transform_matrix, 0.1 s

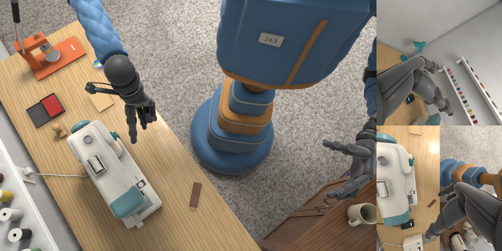R 412 -383 404, 75 21 -62, -65 12 -75, 65, tips 17 -9 123, 29 101 125, 6 43 75, -13 40 67. L 467 113 525, 26 -95 17, -97 -25 7, 96, tips 17 13 122, 29 -106 124, 6 -107 125, -18 -107 121. Camera 645 -211 1180, -33 -5 -94, -15 99 0
right matrix: 0.080 -0.652 0.754 0.412 -0.971 0.122 0.208 -0.383 -0.227 -0.748 -0.624 0.404; gripper: 0.065; thumb: 0.017 -0.009 0.123; index: 0.029 0.101 0.125; middle: 0.006 0.043 0.075; ring: -0.013 0.040 0.067
left matrix: 0.023 -0.966 0.259 0.467 0.179 -0.251 -0.951 0.113 0.984 0.068 0.167 0.525; gripper: 0.096; thumb: 0.017 0.013 0.122; index: 0.029 -0.106 0.124; middle: 0.006 -0.107 0.125; ring: -0.018 -0.107 0.121

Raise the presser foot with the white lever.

right matrix: -0.003 -0.475 0.880 0.431 -0.870 0.436 0.232 -0.371 -0.494 -0.765 -0.414 0.397; index: 0.028 0.101 0.125
left matrix: 0.021 -0.966 0.259 0.467 0.180 -0.251 -0.951 0.113 0.983 0.067 0.168 0.525
